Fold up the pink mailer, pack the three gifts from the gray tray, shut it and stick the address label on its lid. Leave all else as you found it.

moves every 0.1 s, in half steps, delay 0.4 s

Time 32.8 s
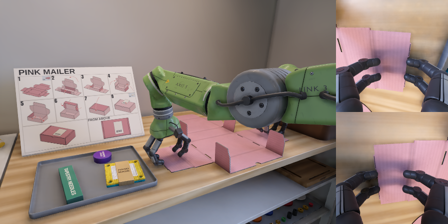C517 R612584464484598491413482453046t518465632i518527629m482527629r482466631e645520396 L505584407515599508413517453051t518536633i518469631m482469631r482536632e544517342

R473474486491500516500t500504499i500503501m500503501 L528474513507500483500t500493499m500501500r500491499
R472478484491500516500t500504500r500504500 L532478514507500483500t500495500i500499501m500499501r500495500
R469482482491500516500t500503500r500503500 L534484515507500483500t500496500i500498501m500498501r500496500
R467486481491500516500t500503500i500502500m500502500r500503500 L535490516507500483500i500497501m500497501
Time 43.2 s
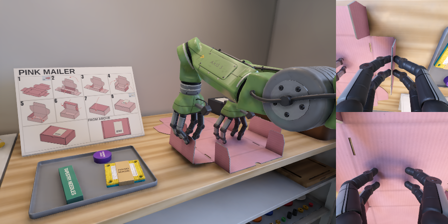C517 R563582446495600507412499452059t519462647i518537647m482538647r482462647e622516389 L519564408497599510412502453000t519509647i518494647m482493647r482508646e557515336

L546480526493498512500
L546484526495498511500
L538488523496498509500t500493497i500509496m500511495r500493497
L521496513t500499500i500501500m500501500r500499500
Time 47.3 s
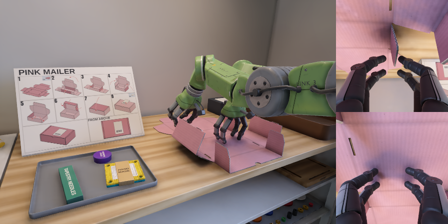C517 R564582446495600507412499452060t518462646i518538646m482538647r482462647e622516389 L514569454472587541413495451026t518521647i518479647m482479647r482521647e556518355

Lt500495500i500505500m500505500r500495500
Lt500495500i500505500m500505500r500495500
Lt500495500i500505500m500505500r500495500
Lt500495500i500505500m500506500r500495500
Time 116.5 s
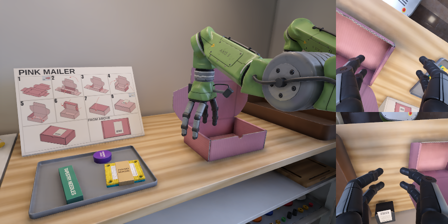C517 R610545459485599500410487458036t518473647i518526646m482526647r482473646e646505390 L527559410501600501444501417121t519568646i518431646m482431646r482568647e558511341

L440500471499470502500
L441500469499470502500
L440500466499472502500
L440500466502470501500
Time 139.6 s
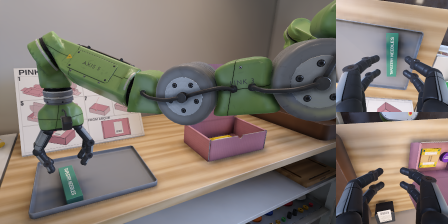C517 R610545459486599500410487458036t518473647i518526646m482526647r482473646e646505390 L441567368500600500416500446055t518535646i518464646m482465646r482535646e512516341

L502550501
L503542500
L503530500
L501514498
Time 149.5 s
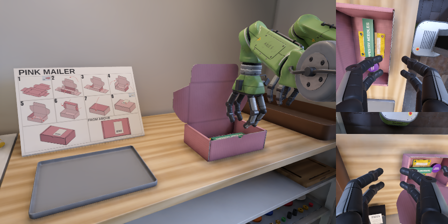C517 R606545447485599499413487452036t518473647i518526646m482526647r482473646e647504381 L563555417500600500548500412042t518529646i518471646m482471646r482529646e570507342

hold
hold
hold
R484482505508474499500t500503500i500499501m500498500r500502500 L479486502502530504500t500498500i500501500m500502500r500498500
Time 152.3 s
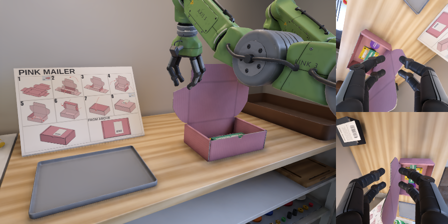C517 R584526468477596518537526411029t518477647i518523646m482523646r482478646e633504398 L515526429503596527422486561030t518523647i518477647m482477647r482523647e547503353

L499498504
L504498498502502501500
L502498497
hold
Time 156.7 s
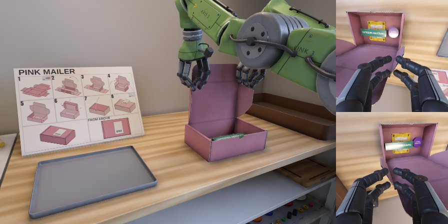C517 R578528458476597502411478460013t518484646i518512646m482513646r482487646e633494396 L525527432510597521408517465012t519517646i518489646m482487646r482513646e550495354

R517490517487504511500t500483500i500519500m500523500r500481500 L529460494514556532500
R515490516487504511500t500486500i500515500m500523499r500484500 L530464502509556531500i500499500m500499500r500501500
R515490516490504510500m500518499 L534468515505558531500
R517492517490504510500m500506500 L536472529501558533500
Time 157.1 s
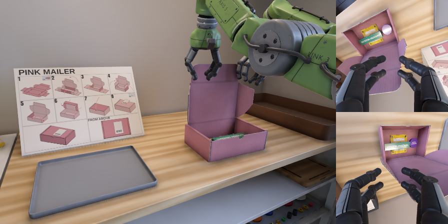C517 R582526462468595493412468465055t518464647i518535646m482534646r482465646e636490401 L531518431498595530400496507029t519523646i518478646m482478647r482522647e556499351

R517492517487504511500i500502500e507494515 L539476538498556533500e521490533
R519490519487504511500m500495500e513492529 L541478542495556534500e524482535
R517490517487504511500m500495500e513490529 L540480544495554534500e512490524
R517490515489504512500e514490528 L539484551496548529500
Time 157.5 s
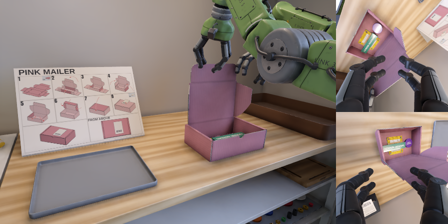C517 R585524466461591486414458471083t518450647i518549646m482557646r482450646e638486406 L537511435490592537417472547030t519523646i518477647m482477647r482523647e560501354

R515490513490504510500 L537490552497540525500
R510494507 L524496532499524514500
R503496500499502502500
hold
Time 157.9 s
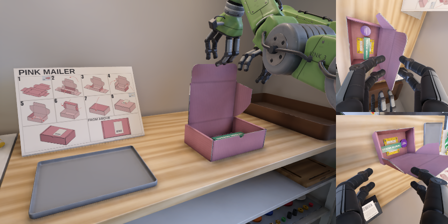C517 R588523471453586478417449478084t518450647i518550647m482552646r482450646e642484412 L546507446483591538451459576030t519523646i518477647m482477647r482523647e565497362

hold
hold
hold
hold
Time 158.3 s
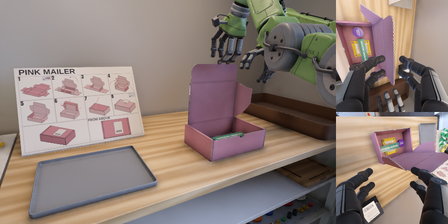C517 R589522472451584477418446481084t518450647i518550647m482551646r482450646e643483413 L549507451482590539462457582030t519523646i518477647m482477647r482523647e567497365

hold
hold
hold
R499498494 L496516505497494500500t500499500i500502500m500502500r500498500
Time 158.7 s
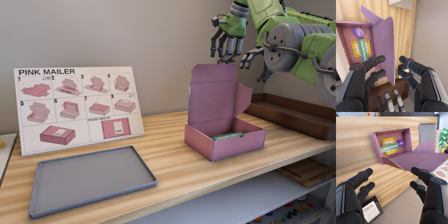C517 R589522472451584477418446481084t518450647i518550647m482551646r482450646e643483413 L549507451482590540462456581030t519523646i518477647m482477647r482523647e567498365

L494534515496490499500t500496499i500507498m500508498r500492498
L491542519t500499500i500501500m500502500r500498500
L491540516t500496499i500506498m500506498r500494498
L495524506t500499501i500500501m500500501r500500501
Lt500497501i500503501m500503501r500497501
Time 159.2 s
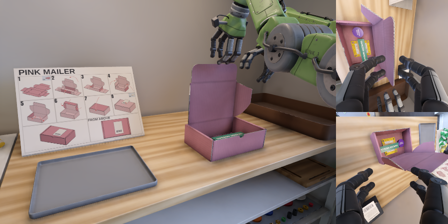C517 R589522472451584477418446481084t518450647i518550647m482551646r482450646e643483413 L548509452481591538459457581028t519522646i518478646m482478647r482522647e567498366

L499498494t500497501i500502501m500502501r500497501
Lt500495500i500504500m500504500r500495500
Lt500494500i500505500m500505500r500495500
Lt500495500m500505500r500495500
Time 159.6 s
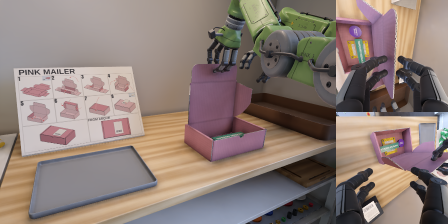C517 R589522472451584477418446481084t518450647i518550647m482551646r482450646e643483413 L547516455480591537458458581021t519519646i518482646m482483646r482518646e567501367

Lt500495500i500504500m500505500r500495500
Lt500495500i500505500m500505500r500495500
Lt500495500i500505500m500505500r500495500
Lt500495500i500505500m500501500r500497500
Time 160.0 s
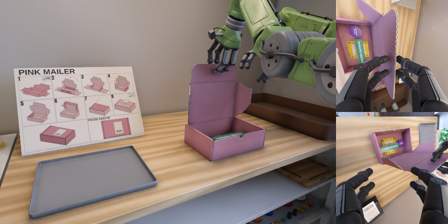C517 R589522472451584477418446481084t518450647i518550647m482551646r482450646e643483413 L547516455480591537458458580013t519514647i518486646m482486647r482513647e567501367

Lt500497499i500503499m500505498r500496498
Lt500494496i500508495m500510495r500491495
Lt500491495i500513493m500515493r500486493
L501498496504498501500
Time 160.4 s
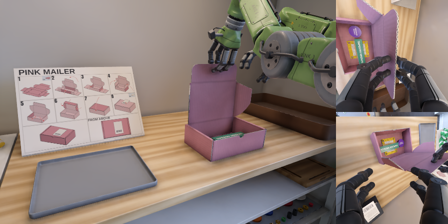C517 R589522472451584477418446481084t518450647i518550647m482551646r482450646e643483413 L547516455480591537458458580003t519509647i518490647m482490647r482509647e567501367

L510500480517498507500
L519506464529500514500
L521512454536500519500
L521518454537500520500
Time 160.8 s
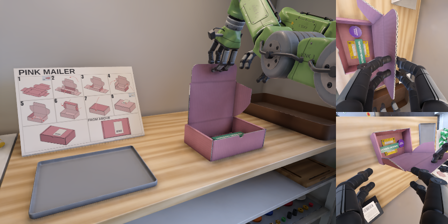C517 R589522472451584477418446481084t518450647i518550647m482551646r482450646e643483413 L547516455480590538458457580000t519507646i518491646m482492646r482507646e567502366

L518526461537500520500
L515536466536500519500
L512544474536500519500
L507550480536500519500i500508497m500510496
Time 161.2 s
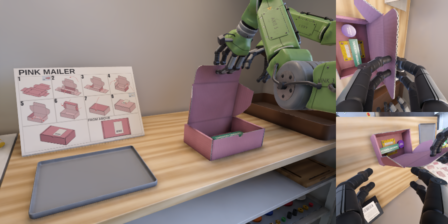C517 R589522472451584477418446481084t518450647i518550647m482551646r482450646e643483413 L550517448471578556463437568000t519507646i518492646m482492646r482507646e571515356

L502556487535500520500i500508497m500510496
L500560493535498520500
L497562498536498522500
L494556501537500520500
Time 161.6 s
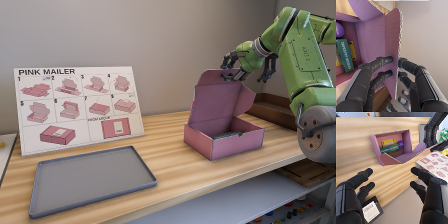C517 R589522471451584477418446481084t518450647i518550647m482551646r482450646e643483413 L554521441461554575474416547000t519510647i518496643m482496644r482510647e575532336

L492552504537500520500
L492550507537500520500i500510495m500511494r500485494
L493548512536500519500
L489548519536500519500
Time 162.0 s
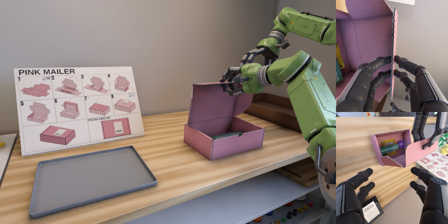C517 R589522472451584477418446481084t518450647i518550647m482551646r482450646e642483413 L554531441454521586490402518000t519510647i518495645m482495645r482510647e575545315

L485546524536500519500
L487542525530502517500t500492497i500509495m500510495r500489496
L495526511508502506500t500497499i500504498m500504498r500496499
L502510494486500492500t500501500i500500499m500500499r500499500
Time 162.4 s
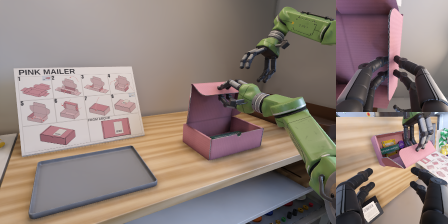C517 R589522471451584477418446481084t518450647i518550647m482551646r482450646e643483413 L552537443452489587505401490001t519510647i518493645m482494646r482510647e574549312

L506496485473500486500i500499499m500499499r500499499
L511484478469500485500i500500499m500500499
L523474452473498483500t500498499i500499500m500499500r500498499
L531468431477496478500t500501499i500496500m500496500r500501499
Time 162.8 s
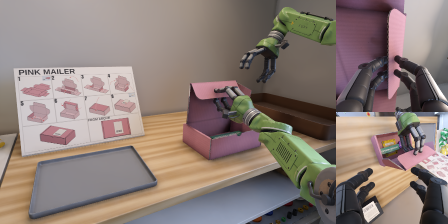C517 R589522472451584477418446481084t518450647i518550647m482551646r482450646e642483413 L551540446454477586511403480005t519513648i518493646m482493646r482513648e574550315

L519466437479488465500t500507499i500490501m500490501r500508499
L501468458483480453500t500514498i500484501m500485501r500513499
L490470473486476448500t500516499i500481501m500482501r500516500
L487472478487474446500t500516500i500481501m500481500r500517500
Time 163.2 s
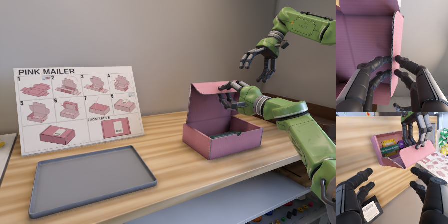C517 R589522472451584477418446481084t518450647i518550647m482551646r482450646e643483413 L555535436451501587497400499007t519514648i518491645m482491646r482513647e574548307

L484470478487472446500t500515500i500481500m500481500r500518500
L482470477487472446500t500516500i500481500m500481500r500518500
L481470476487472446500t500514500i500484500m500483500r500516500
L479472477486470445500
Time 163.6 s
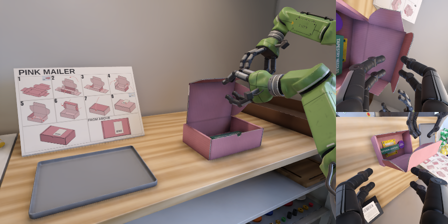C517 R589522472451584477418446481084t518450647i518550647m482551646r482450646e643483413 L555531429445526579465407506039t519529646i518474646m482475647r482527647e574546310

L478472479487470443500
L476472482486472445500e486452577
L468478494485474447500
L460482508486474445500
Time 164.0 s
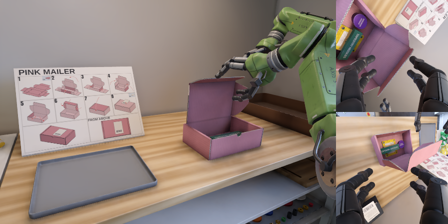C517 R589522472451584477418446481084t518450647i518550647m482551646r482450646e643483413 L552526424447554565430428503079t519548647i518453647m482453647r482548647e576541322

L454486519486474445500
R498498496 L451490526483474445500
R486494492500498500500 L452492529486476445500
R475492487500496500500 L452494529486478445500
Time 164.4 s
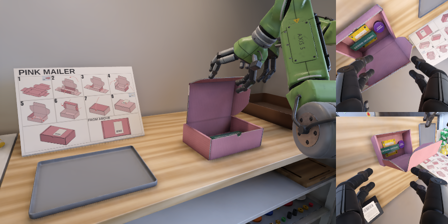C517 R589522472451584477418446481084t518450647i518550647m482551646r482450646e643483413 L546521422467581548406467491084t519550647i518450647m482449647r482551647e571527339

R469492485500496500500e482514504 L452496529486478445500
R467492484 L453496527487476446500
R467492484500496500500 L453496527487476446500
R469492485 L453498527487478446500
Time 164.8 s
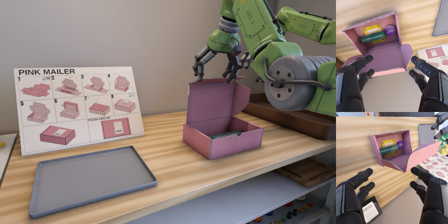C517 R587521471451584476418446480084t518450647i518550647m482551646r482450646e642482413 L537520428492593535403500476084t519550647i518450647m482449647r482551647e562512347

R469490485500496500500 L452496529489476447500
R473492486 L456496527489478450500
R484494491 L474496516495486469500
L492496504500494490500
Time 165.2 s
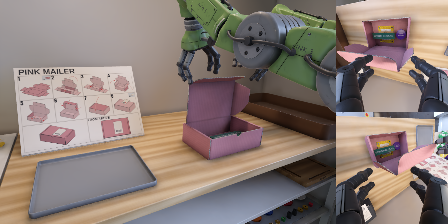C517 R579520468452584475418447478084t518450647i518550647m482551646r482450646e637483413 L526520434530592525419538456084t519550647i518450647m482449647r482551647e544491356

hold
L506498499
hold
L503500500
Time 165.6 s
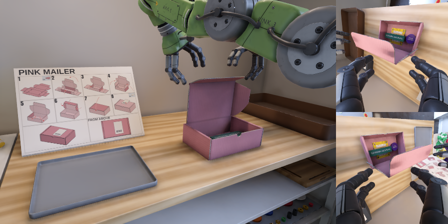C517 R574519466452584474419447477084t518450647i518550647m482551646r482450646e635483412 L520519438549584525435554446084t519550647i518450647m482449647r482551647e534483361

R500500497
R498510496502498501500 L503510500502500501500
R495530496503498502500 L504530501503500502500
R489542495503498502500 L512542504503500502500
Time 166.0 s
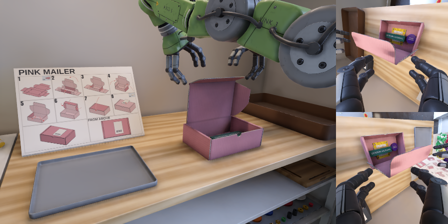C517 R575519466452584474419447477084t518450647i518550647m482551646r482450646e635483412 L520519438548584525435553446084t519550647i518450647m482449647r482551647e534483361

R480542490503498502500 L519540509504500501500
R472530484503498502500 L526532512504500501500
R464518478 L537520514502498501500
R467516474503500502500 L540516510503498502500
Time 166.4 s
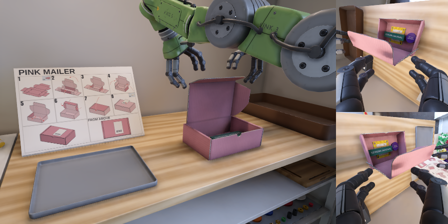C517 R573524466452584475420446475084t518450647i518550647m482551646r482450646e635487412 L521525439547584527435554447084t519550647i518450647m482449647r482551647e535488360

R482526470508502503500 L535524496508498503500
R499528464512502507500 L531528478512498507500
R513520458519500511500 L528522466519498509500
R520518455521498513500 L525518459522498511500
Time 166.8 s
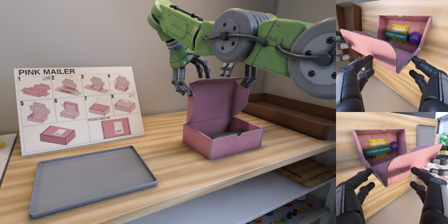C517 R566530462451584476420446473085t518449646i518550647m482551646r482450646e632492409 L528531442546584529434554447085t519551647i518450647m482449647r482551647e539494360

R522520457521500513500t501502500e531574441 L525520456522500511500t500498500e520538465
R521522458521500513500 L524524461522500511500
R520526460521500513500r500502500 L524528461523500512500
R520528463521500513500 L523532462522500511500i500502500r500499500
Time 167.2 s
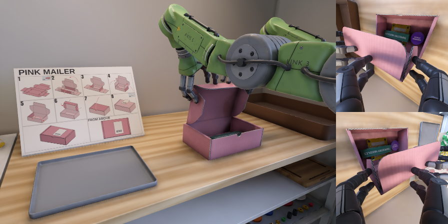C517 R567534456446583486423445467086t518448646i518551646m482551646r482448646e635503401 L533535438541583538432556453087t518552647i518449647m482449647r482551647e545504353

R520530463521498513500t500503501r500502501 L522534464522500511500t500498500
R518534466521500513500r500502501 L519536467521500513500t500497500
R516536467521500513500 L518540469521500513500i500503501
R515528476517500510500 L508516471515504511500t500499500i500502501m500505500r500495500
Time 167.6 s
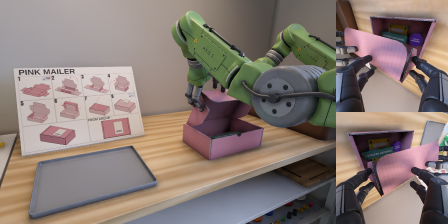C517 R572540446438578501429444457086t519449646i518551646m482551646r482449646e644521383 L538540429533578553426556463088t518551646i518448646m482449647r482551647e556519334

R514514491r500502500e513514475 L492470477505514511500i500502501m500511500r500489500e493510502
R509502501t499501499r500501500e505502496 L488446489495528514500i500501500m500511500r500488500
Rr500500499e500504503 L499458504489542519500t500495500i500506500m500502500r500497500
R502500501m500498501r500499500 L511472513488552523500t500490500i500513500m500505500r500494500
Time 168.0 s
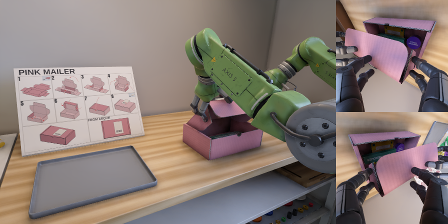C517 R576547440431572512434445448085t519450647i518551646m482551646r482450647e652531370 L541546422527572564421554472086t518550646i518448647m482450647r482550647e563528322

Ri500497501r500499500 L513478512487554525500t500499500i500501500m500502500r500498500
Ri500496501m500497501 L515476513487554525500i500502500m500503500
L517476515487554525500t500502500i500505500
Ri500496500m500497500 L517478515488554523500t500493500m500505499r500494499
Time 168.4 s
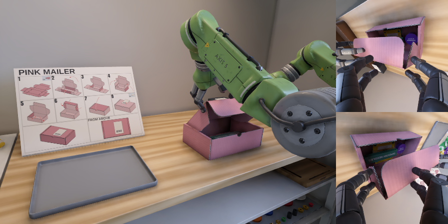C517 R577547441431571512434445448087t518450646i518553646m482553646r482450647e652532369 L540537422534580550409542495076t518546646i518455647m482459647r482540647e557521332

Rm500497500 L518480513488554523500t500490500i500510499m500509499r500490499
Rt501501501 L523490512487554525500t500490500i500509499m500511499r500490499
L531504512487554525500t500499500i500499500m500497500r500505500
L539516511487554525500t500499500i500498500r500507500
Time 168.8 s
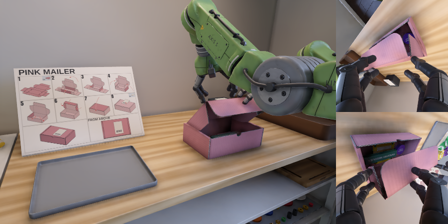C517 R577547441431571512434445448086t518450646i518551647m482551647r482450647e652532369 L543534424535589530407527525074t518549646i518459647m482462647r482538647e554513342

L542522511488552526500t500499500i500496500r500508500
L545524510489554525500i500498500r500503500
Rt500501500i500497500m500497500 L545522510489554525500
L532518506491540519500
